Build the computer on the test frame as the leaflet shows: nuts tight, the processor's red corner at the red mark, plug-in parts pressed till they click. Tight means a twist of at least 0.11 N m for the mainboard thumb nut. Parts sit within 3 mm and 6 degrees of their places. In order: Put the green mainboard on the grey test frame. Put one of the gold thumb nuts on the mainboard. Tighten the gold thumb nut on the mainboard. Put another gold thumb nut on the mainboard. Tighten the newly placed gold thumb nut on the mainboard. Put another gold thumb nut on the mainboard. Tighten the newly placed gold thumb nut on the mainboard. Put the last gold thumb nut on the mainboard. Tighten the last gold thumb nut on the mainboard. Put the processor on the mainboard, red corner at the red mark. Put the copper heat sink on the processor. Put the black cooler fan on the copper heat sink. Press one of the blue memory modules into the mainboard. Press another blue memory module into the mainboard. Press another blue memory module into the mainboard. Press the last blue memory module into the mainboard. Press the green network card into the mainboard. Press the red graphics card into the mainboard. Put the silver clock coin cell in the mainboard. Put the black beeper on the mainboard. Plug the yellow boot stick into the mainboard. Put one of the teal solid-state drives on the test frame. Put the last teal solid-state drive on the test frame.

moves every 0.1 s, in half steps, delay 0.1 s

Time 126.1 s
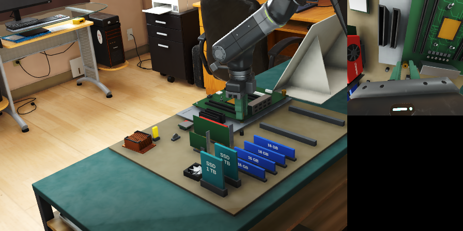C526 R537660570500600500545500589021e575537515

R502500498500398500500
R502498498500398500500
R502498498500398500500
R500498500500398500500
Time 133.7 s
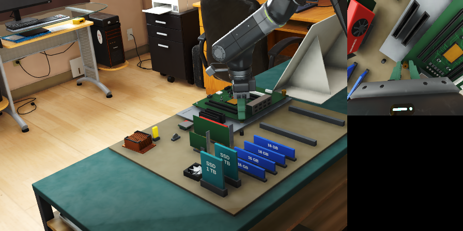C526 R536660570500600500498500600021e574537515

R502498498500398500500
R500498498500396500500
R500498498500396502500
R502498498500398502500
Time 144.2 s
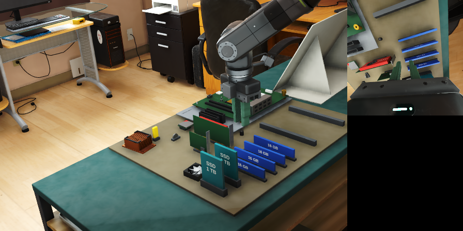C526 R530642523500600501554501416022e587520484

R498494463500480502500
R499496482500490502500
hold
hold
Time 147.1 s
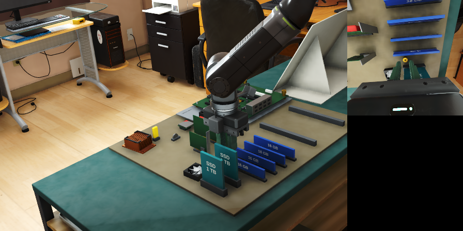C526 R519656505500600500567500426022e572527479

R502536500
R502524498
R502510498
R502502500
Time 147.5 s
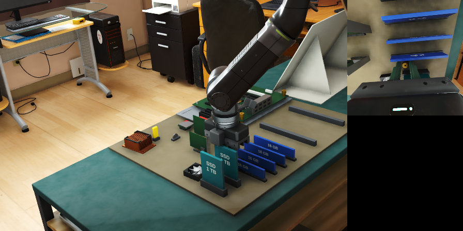C526 R519664505500600500567500426022e567530480

hold
R502498500500500500478
hold
hold
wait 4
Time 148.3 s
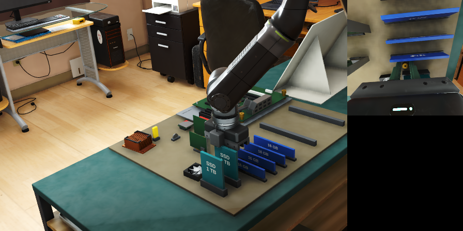C526 R519664505500600500567500426022e566530480

hold
hold
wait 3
R502486500
R502470500
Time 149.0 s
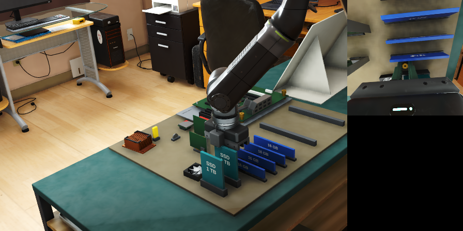C526 R519664505500600500567500426015e566530480

R504446501
R504428501
R502422511
R499428520500498500500
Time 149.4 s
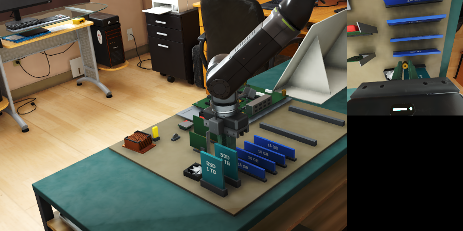C526 R519654505500600500567500426015e574526478

R497452530500488500500
R497478540500476500500
R494494556500470500500
R492500570500468500500
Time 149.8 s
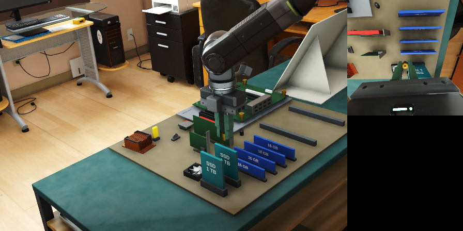C526 R518643512500600500574500433015e580523480

R491502578500466498500
R488500579500464500500
R490500580500462500500
R492500580502462500500
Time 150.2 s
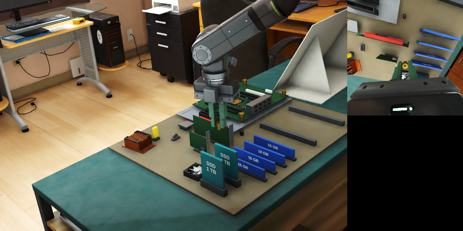C526 R515643528500600499589500454015e575526488

R490500580502464500500
R490500580500464500500
R490500580500464500500
R490500580502464502500
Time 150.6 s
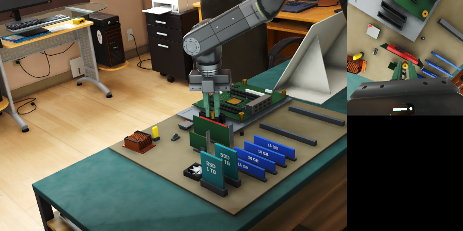C526 R513644546500600499598499481015e571532498

R490500580502464502500
R492500580500464500500
R490500581500464500500
R490500580502464500500
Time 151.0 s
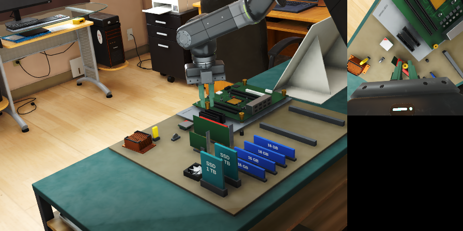C526 R510644564500600499600500509015e567538508

R490498580502464500500
R490498580500464500500
R490500580500464500500
R490502580502464500500
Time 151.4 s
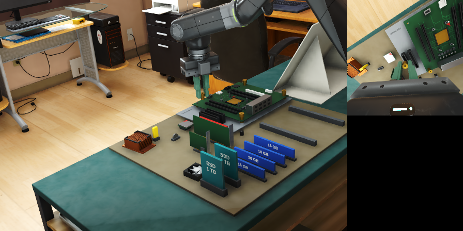C526 R507644582500600499593500536015e563548518

R491500576502466500500
R492500568500468500500
R493502552500470502500
R495510538502474502500
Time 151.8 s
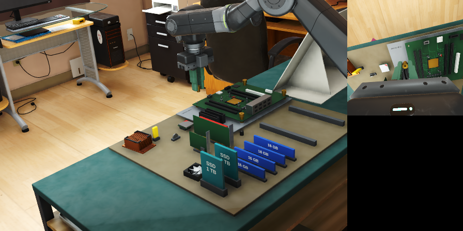C526 R505644599501600500581500559015e559559528

R497528530502484500500
R498544526
R499546516
R501532504
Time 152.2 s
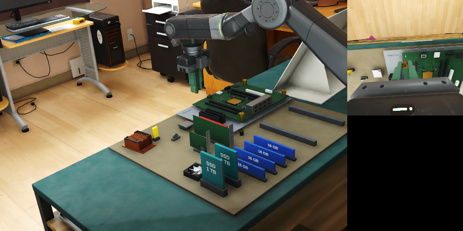C526 R504651606500600500572500569015e557568534

R500514498
hold
hold
R502498498
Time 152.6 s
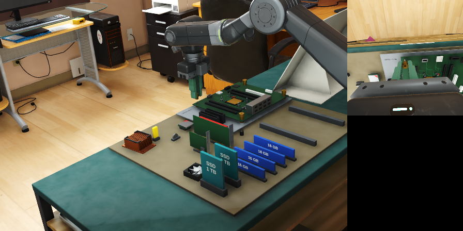C526 R504655607500600500572500569015e556571535

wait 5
R500504498
R500510498
R502514498
R502512498
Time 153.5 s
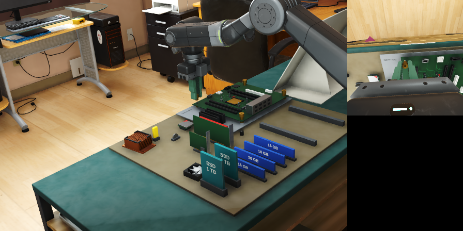C526 R503657607500600500572500569015e556571535

R502510498
R502510498
hold
hold
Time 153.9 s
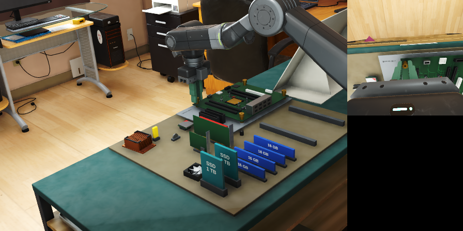C526 R504659607500600500572500569015e556572535

R502502498500544500500
R502502498500590500500
R502502498500606500500
R502502498500608500500
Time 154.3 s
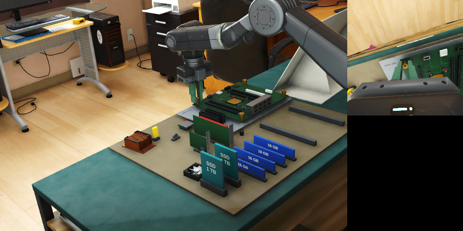C526 R504659607500600500591500542015e556572535

R502502500500608500500
R502502500500608500500
R502502500500608500500
R502502498500608500500
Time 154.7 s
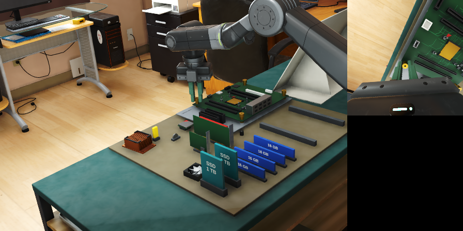C526 R504659607500600500593500463015e556572535

R502502498500608500500
R502502500500610500500
R502502500500610500500
R502502500500608500500
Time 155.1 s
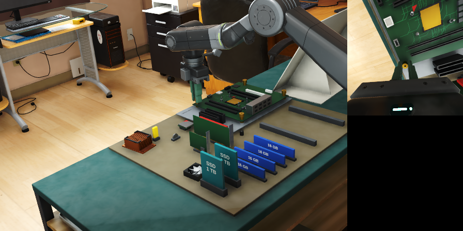C526 R504659607500600500536500407015e556572535

R500502500500608500500
R500502500500600500500
R502502500500564500500
R502502500500526500510
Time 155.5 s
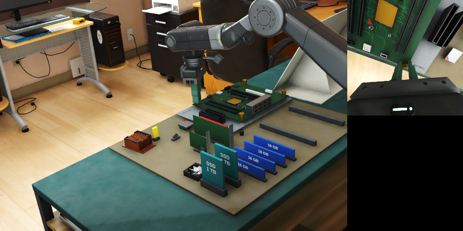C526 R504659607500600500459500409015e556572536

R502502500502506500506
R502502500502492500500
R502502500500454500500
R500498498500416500500
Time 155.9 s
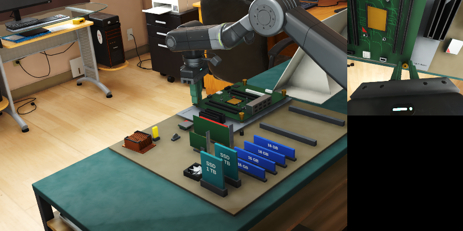C526 R504660607500600500451500413025e556572535

R500496498500400500500
R502498498500398500500
R502500498500398500500
R502498498500398500500
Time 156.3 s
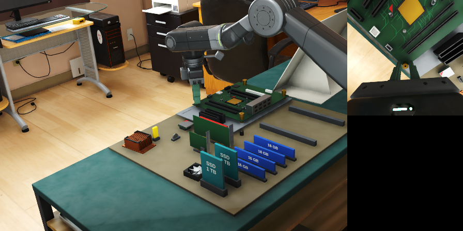C526 R504660607500600500519500402021e556572535

R500496498500396500500
R500498498500396500500
R502498498500398500500
R502498498500398500500
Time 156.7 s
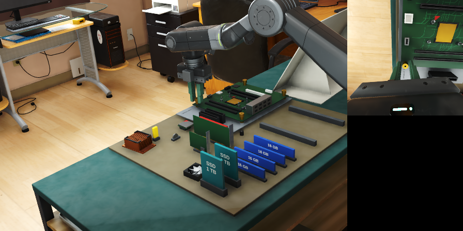C526 R503660607500600500583500444021e556572535

R502498500500398500500
R502498500500398500500
R502498498500398500500
R500498498500398500500
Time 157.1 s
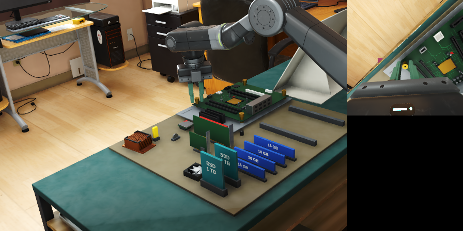C526 R504660607500600500598500519021e556572535

R500498498500396500500
R502500498500396500500
R502498498500398500500
R502498498500398500500
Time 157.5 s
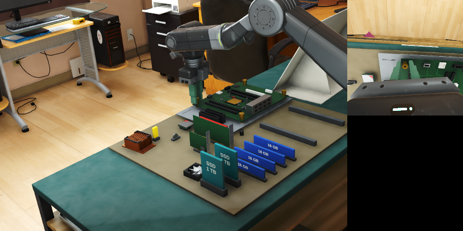C526 R504660607500600500556500583021e556572535

R500498498500398500500
R500498498500398500500
R502498498500398500500
R502498498500396500500
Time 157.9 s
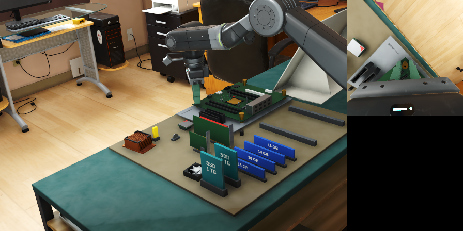C526 R503660607500600500481500598021e556572535

R502498500500396500500
R500500500502398500500
R502500498502398500500
R503498496500398500500
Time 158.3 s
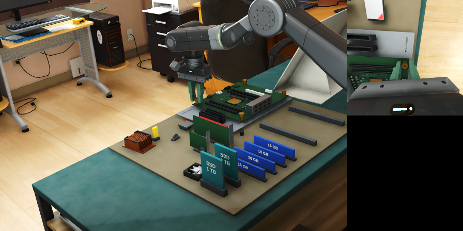C526 R504660607500600500417500556021e556572535

R502496498500398500500
R500498500500404500500
R500498500500442500500
R502500498500482500479
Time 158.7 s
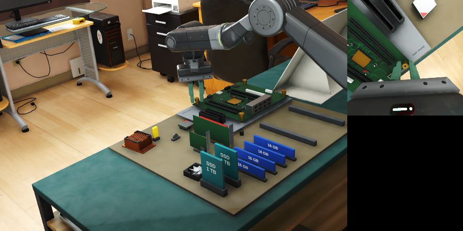C526 R504660607500600500401500483021e556572535

hold
R502498498500498500500
hold
hold
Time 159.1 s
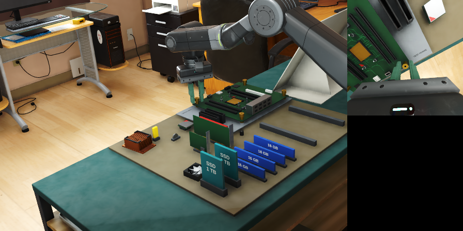C526 R504660607500600500403500474019e556572535

hold
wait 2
R502498498500544500500
R502498498500588500500
R502498498500602500500
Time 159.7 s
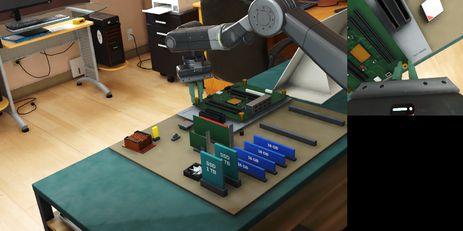C526 R504660607500600500401500487015e556572535

R500498498500602500500
R500498498500602500500
R500498498500602500500
R500498498500604500500
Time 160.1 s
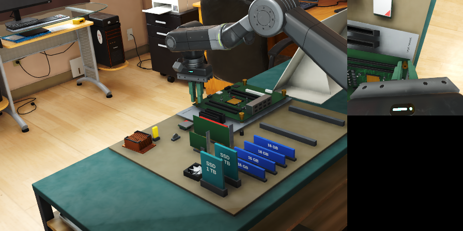C526 R504660607500600500421500561015e556572535

R502498500500604500500
R500498500500602500500
R500498500500602500500
R500498500500602500500
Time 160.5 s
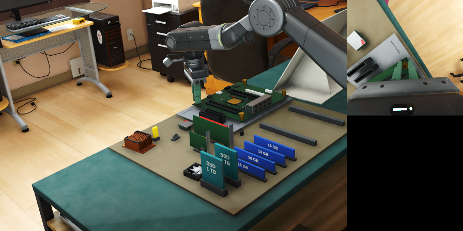C526 R504660607500600500487500599015e556572536

R500498500500602500500
R500498500500604500500
R500498500502604500500
R500498500502602500500
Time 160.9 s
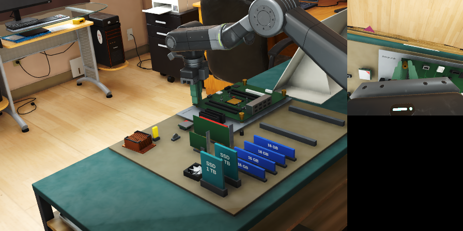C526 R504660607500600499561500579015e556573536

R500498500500602500500
R502498500500602500500
R502498500500602500500
R502498500502604500500
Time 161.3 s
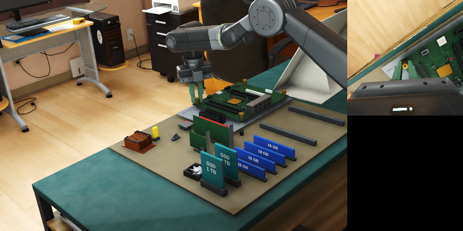C526 R504660607500600500599500513014e556572535

R502498500502604500500
R502498500500602500500
R502498500500602500500
R502498500500602500500
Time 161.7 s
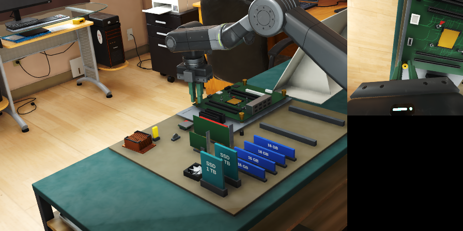C526 R504660607500600500579500439014e556572535

R502498500500602500500
R502498500500604500500
R502498500500604500500
R502496500500602500500
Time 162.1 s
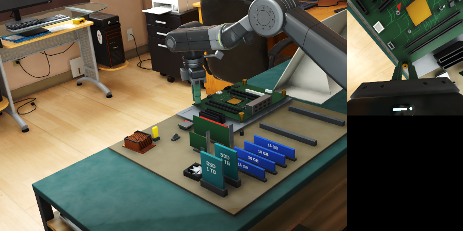C526 R504660607500600500513500401014e556572535

R502496500500596500500
R502496498500560500500
R502496498500522500510
R502496498500504500506
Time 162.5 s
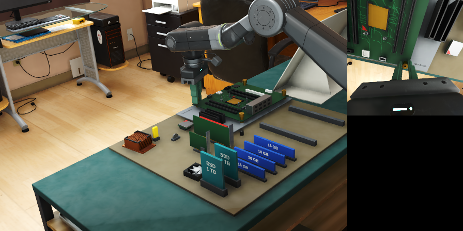C526 R504660607500600500451500413014e556572536

R502496498500498500500
hold
hold
hold
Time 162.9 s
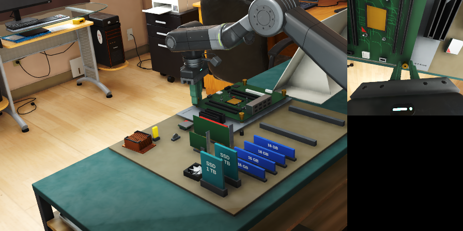C526 R504660607500600500450500414020e556572535

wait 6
R500498498
hold
hold
hold
R502498498502456500500
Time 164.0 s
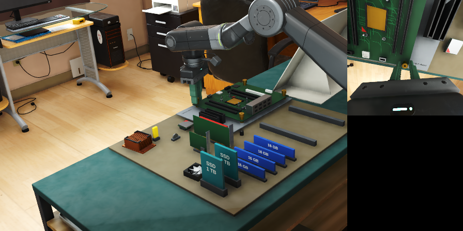C526 R503660607500600499450500414020e556572535

R502498498502412500500
R500498498500398500500
R502498498500398500500
R502498498500398500500
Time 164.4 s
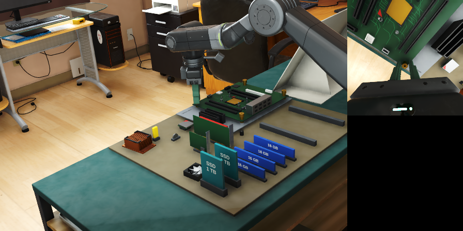C526 R503660607500600500500500400020e556572535

R502498498500398500500
R500498498500398500500
R500498498500398500500
R502498498500398500500
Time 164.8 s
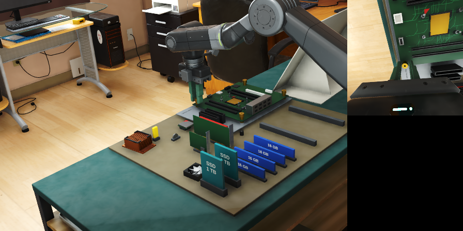C526 R503660606500600500570500429020e556572535

R502498500500396500500
R502498500500396500500
R502500498500398500500
R502498498500398500500
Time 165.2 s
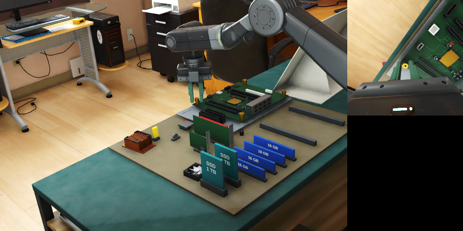C526 R503660607500600500600500500020e556572535

R500498498500398500500
R500498498500398500500
R502498498500398500500
R502498498500398500500
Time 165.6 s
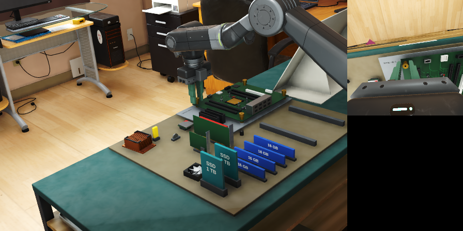C526 R503660606500600500571500570020e556572535

R502498498500396500500
R500498498500396500500
R500498498500398500500
R502498498500398500500
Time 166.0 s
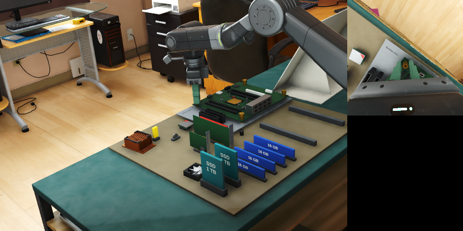C526 R504660606500600500500500600020e556572535

R502498500502398500500
R502498500502398500500
R500498498500396500500
R500498498500396500500
